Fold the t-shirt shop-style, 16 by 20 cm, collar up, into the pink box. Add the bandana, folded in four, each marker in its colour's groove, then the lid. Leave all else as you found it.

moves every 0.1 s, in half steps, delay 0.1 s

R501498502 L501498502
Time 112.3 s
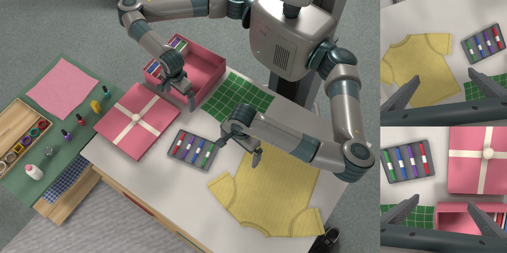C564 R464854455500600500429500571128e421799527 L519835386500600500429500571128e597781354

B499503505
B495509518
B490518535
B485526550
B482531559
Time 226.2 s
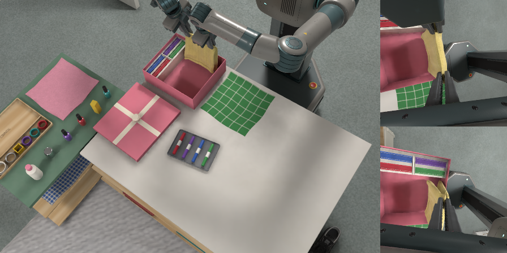C564 R475838528524596517557472577006e432775597 L498838510512596525557473577007e564781453

hold
R503488503 L503490500
R503480503 L503480500
R503470503 L503470503
R503466503 L505466504
R504462501 L505462504
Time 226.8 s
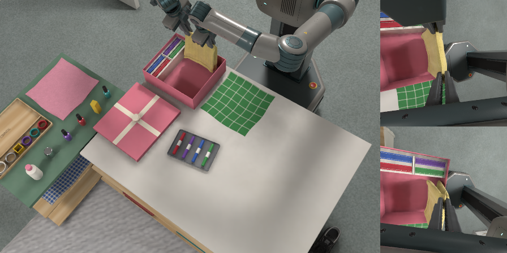C564 R475835528524596517557472577006e433773597 L498835510512596525557473577007e565779453

R503460503 L506460502
R505456504 L505458504
R506456505 L506456505
R506454508 L506454508
R508452509 L506452508
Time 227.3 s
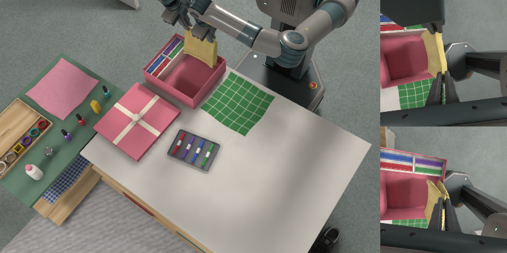C564 R475827529523596517557472577006e434770598 L499827511512596525557473577007e565775455

R509450511e509476505 L509452511e501472511
R512450513e510474506 L512450513e502470513
R517448520 L518448519e505468512
R523448528 L524448527e505470512
R528458535 L529458533e505476510
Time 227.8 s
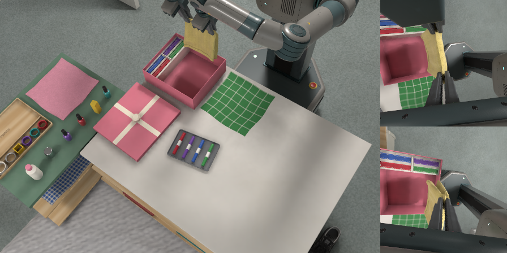C564 R477816531524596517557472577006e436765600 L500817514512596525557473577007e566768457

R534472540 L534470540e506482505
R539488547 L540488548e506488502
R545502552 L543502554e506492500
R543512551 L543514551e503500497
R537520546 L537520543e501506496
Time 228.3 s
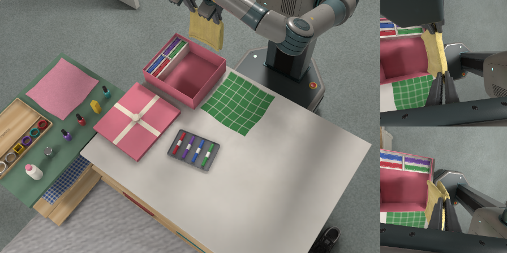C564 R484813541523596517557472577006e436764607 L507813523512596525558473577007e567764458

R525530530 L526530528e498516493
R514540515 L514542515e495524490
R505554504 L506556505e493534486
R501564498 L503564500e492540485
R501570498 L501568498e492542485
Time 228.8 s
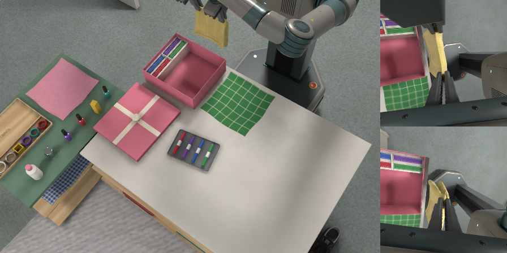C564 R487821545523596517557472577006e435768609 L511821528512596525557473577007e567769456

R501568498 L500568497e495540485
R498560493 L498562493503500500500
R492554488501500498500 L493556486
R486548477 L486548477504500498500
R479546469504500498500 L479546469
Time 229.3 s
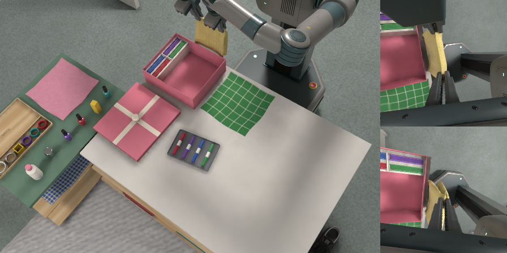C564 R486835544524595518557471577006e432774607 L510835526512596526557472577007e566777453

R475542465 L475542465503500497500
R472540462 L475540462
R473536464501502498500 L475536465501500498500
R476534466501500498500 L476534466501500498500
R478532467501500498500e498512469 L478532467
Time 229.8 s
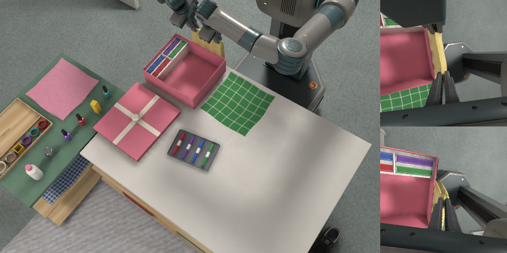C564 R480844536525595520557469576006e431779601 L504844519514595528557469576007e564785451

R479530469503500500500 L479530469503500500500
R479528469 L481528470503500500500
R480524472 L481526470e492522501
R481522473501500498500 L481524473501500498500e493518502
R483520474 L483520474501500498500
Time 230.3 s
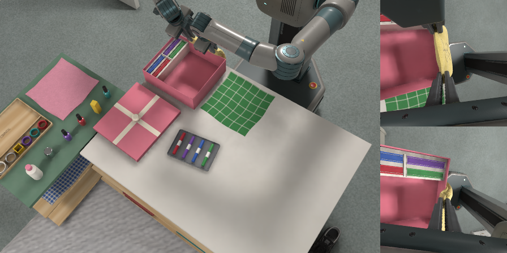C564 R476850530526594522556467576006e431781595 L499850512515594530556467576007e563790451

R484520476 L484518476
R484518478 L486516477
R487514481 L487514481
R490510484500500500500 L490512484500500500500
R494506489 L494506489
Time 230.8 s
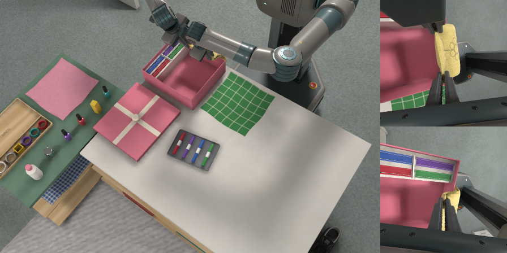C564 R472854525527594522556466576006e431783591 L496854507516594530556466575007e562793451

hold
hold
hold
hold
hold
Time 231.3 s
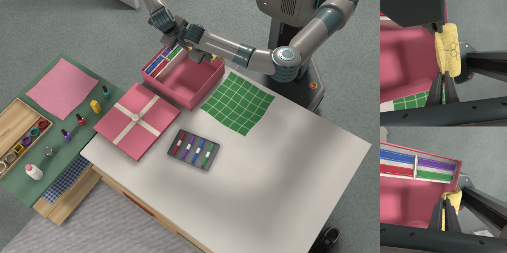C564 R471855524527594522556466576006e431783590 L495855506516594530556466575007e562793451

hold
hold
hold
hold
hold
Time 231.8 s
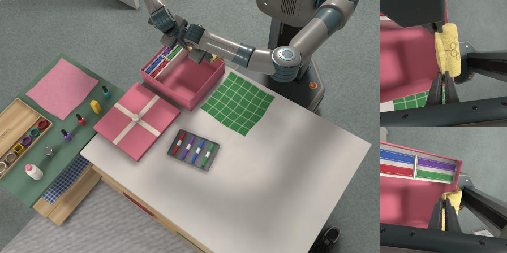C564 R471855524527594522556466576006e431783590 L495855506516594530556466575007e562793451

hold
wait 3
R504492501500502500500 L503494500
R506486502 L503486500500502500500
R507480504 L504480501
R507476504500504500500 L504474501500504500500
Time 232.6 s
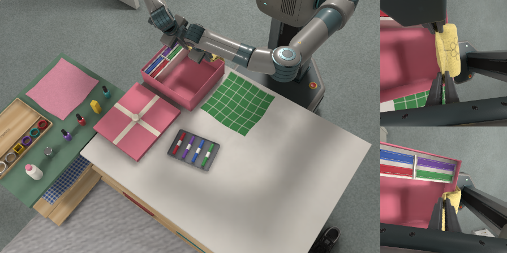C564 R471853524527594522557466575006e431783591 L495853506516594530557466575007e562793451

R507472504 L504472501500504500500
R505468504500504500500 L504468501500504500500
R505466504502504501500 L504466501501504498500
R504462501 L503464500501504498500
R503456500e507478498 L503458500e498476509
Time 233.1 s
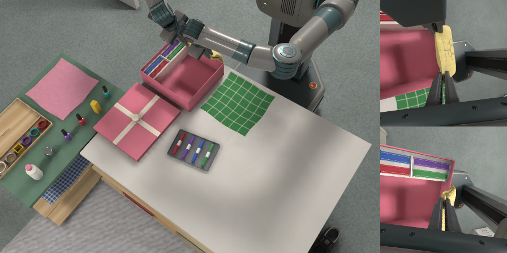C564 R472847525528594521559466573006e431780592 L495847506517594530558465573007e561790452

R501452498500502500500e507476498 L501452498
R500450497e507476498 L500450497
R498454496 L498456496
R497468492 L495470490
R492484488 L492484488
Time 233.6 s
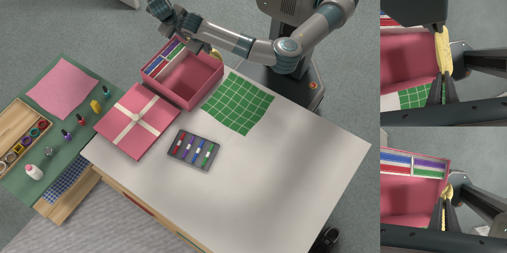C564 R471838524528594521559466573006e432775592 L494838505518594530559466573007e561784454

R486500480 L486500480
R480510474 L481510473
R475518468 L475520468
R474524466 L475524465
R475528468 L477526469
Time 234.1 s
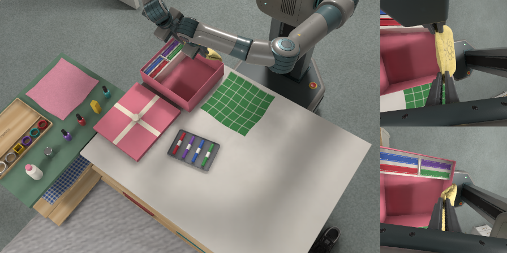C564 R467840518528594521559465573006e433777588 L490841500518594530559465573007e559786455

R480528472 L480528472
R484528476 L483530477
R484532478 L484532478
R486532480e501514477 L487532481
R488534484e500514482 L489534482
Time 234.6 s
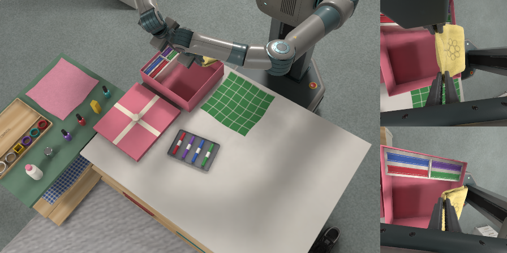C564 R463847513528594521559465573006e432781583 L485847494518594530559465573007e557791457

R491532486 L492534485
R492530488 L492532488
R494530489 L495530490
R497528492 L495528493e496512505
R497526495 L498526493e493510505
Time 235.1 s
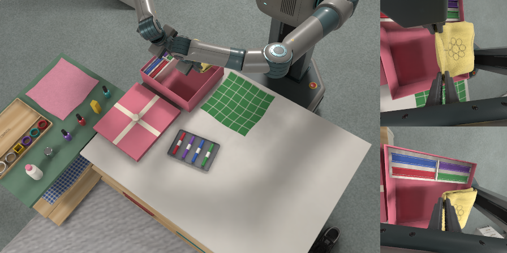C564 R460854510528594521559466573006e432784580 L483854492518594530559465573007e555795457

R497524495 L497524495e496512505
R498520496 L498520496e497516503
R500518497 L500518497
R501512498
hold
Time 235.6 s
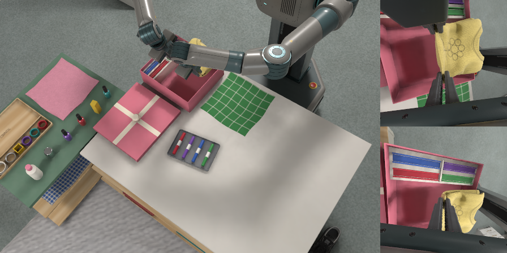C564 R460859509528594521559466573006e432786579 L482859491518594530559465573007e555797457

hold
hold
hold
hold
hold
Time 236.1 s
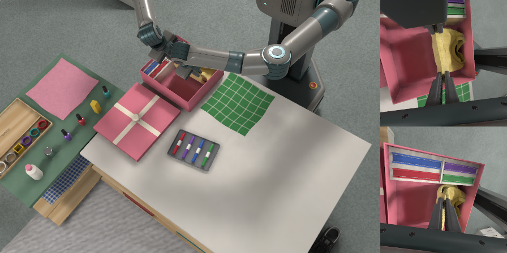C564 R460859509528594521559466573006e432786579 L482859491518594530559465573007e555797457

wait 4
R500500497 L500502497
R497504492 L497506492
R492508488 L492510488499502502500
R492512485 L492512485
R489514482499502502500 L490514484
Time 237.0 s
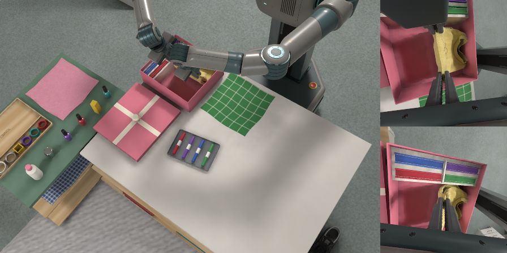C564 R458860507528594521559466573006e432787578 L481861489518594530559466573007e554798458

R489518482 L489516479499502502500
R486520480497502503500 L487520478
R484522478 L484522478497502503500
R484524478496500505500 L484524478
R484524478 L483524477496500505500
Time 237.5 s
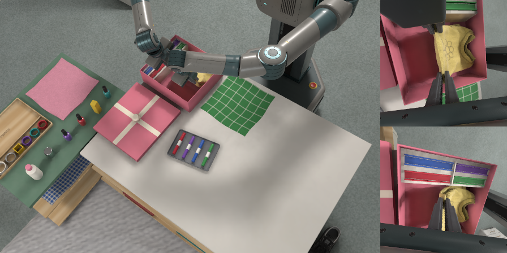C564 R455865503527594520560467573006e433790574 L478865484517594529561467572007e552801460

R484526478496500505500 L484526478496500505500
R483526477495502503500 L484526478495500506500
R484526478493500505500e503512481 L484528478
R486526480493500505500e503510484 L486526480495500503500
R486526483495500506500 L486526483493500505500
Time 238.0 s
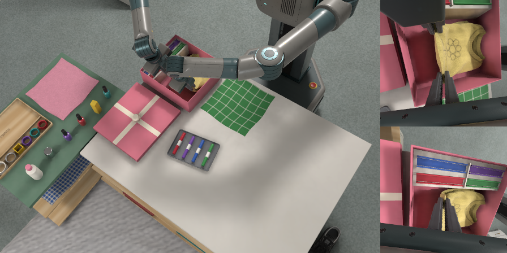C564 R451871498525595516561471574006e433792572 L474871480514595526561471573007e550804462

R486524483493500508500 L488526484492500506500
R488524484493500508500 L489524482493500508500
R491522486492500506500 L492522485493500508500
R492520488493500505500 L492518488495500506500
R494514492495500503500 L495516490493500505500
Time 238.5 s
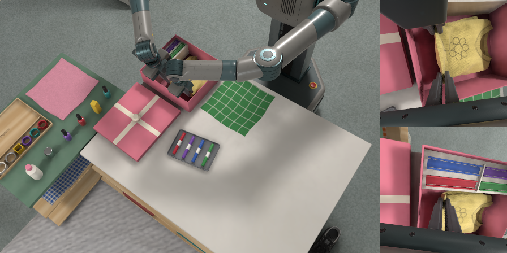C564 R448876495521597512562477575006e433794571 L471876476511597521562477575007e550807462

R497508495
hold
hold
L503498500
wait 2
R502498501499500502508 L504498501499500502508
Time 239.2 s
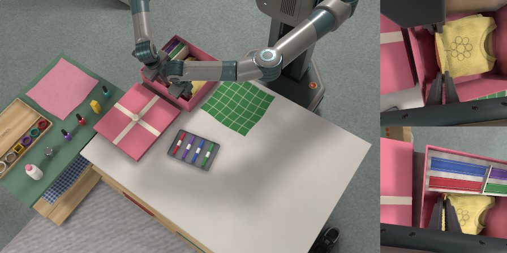C564 R448878494520597511562479575006e433795571 L470878475509598519563479575007e549807462

R502498501496500505512 L503498500496500505512e503492497
R500500497492500509500 L500500497492500509500
R498500496487502512500 L497502495487500512500
R495502490481500515500 L495504493484500515500
R492502488479500518500 L492502488480500517500
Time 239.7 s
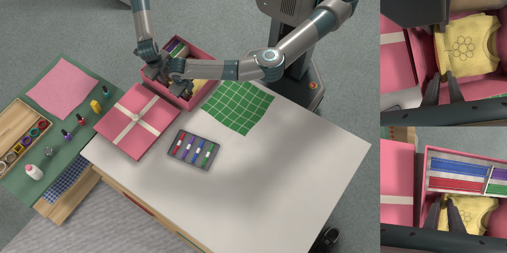C564 R447878494514599504564488576018e432794574 L470879475504599513564488576019e552805459

R491502486479500518500 L491502486479500518500
R491502486480500517500 L491502486480500517500
R492502488484500512500 L494502489485500514500
R495498490488500511500 L495498493489500512500
R500484494 L498484496493500508500
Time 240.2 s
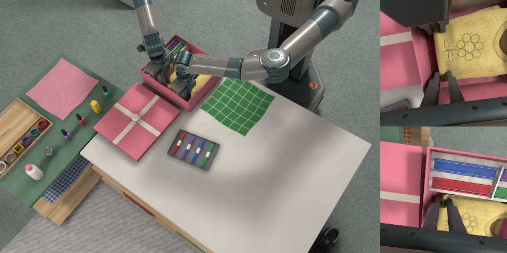C564 R445879491503600491564505577018e431793579 L467879472493600500564504577019e556802456

R503464500497500503503 L503464500496500505503
R508432507e503466508 L509432505500500500500e502460504
R512404513501500498504e506452511 L515404513503500497506e503446505
R520386520503500497500e508446515 L520386520504500495500e505438507
R527382527504500495504e508448515 L527382527505500497504e508438507
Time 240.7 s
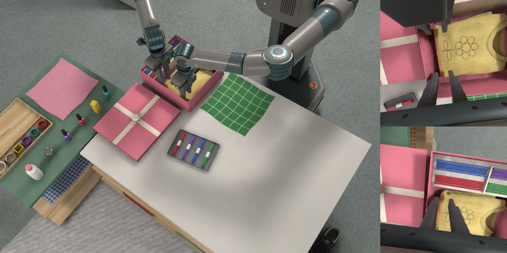C564 R446866492503599490564506577025e431786582 L469866473492600499564505577026e557793456

R539392529508500494500e511452509 L539394529507500495500
R549410527508500494500 L547410528508500494500
R541440517507500495500 L540442519
L526470510
hold
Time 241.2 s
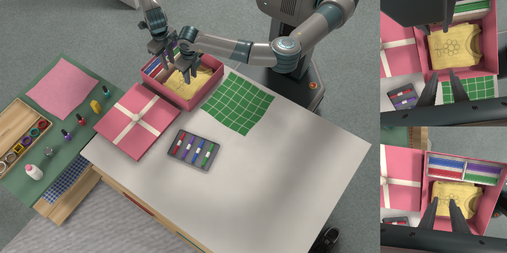C564 R453849497506600494564501577029e433778584 L476849478495600503564501577030e561784454

hold
hold
hold
R517496496 L518496495
R531498492 L535498488
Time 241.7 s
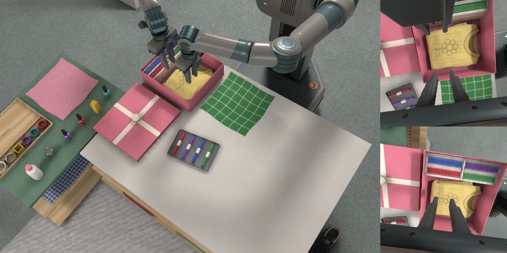C564 R453849497506600494564500577029e433778584 L476849478496600504564500577030e562784454

R546498487502500501500 L552498479
R555498482 L564498476498500499500
R562498480500498503500 L573498474
R567498481 L579498473e562494459
R574500482500498503500e518484455 L586500474498498499500e571494456
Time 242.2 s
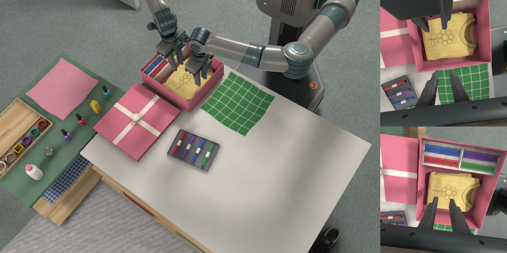C564 R464849493505600495564501577029e435776578 L489849473496600503564501577030e573783446

R578498483e521482452 L592500474e575494457
R584500486e523480449 L598502476e578498457
R586500487502500501500 L600504476498498499500e581500459
R586500493502498501500 L602504480e584500462
R586500496502498504500 L604504485
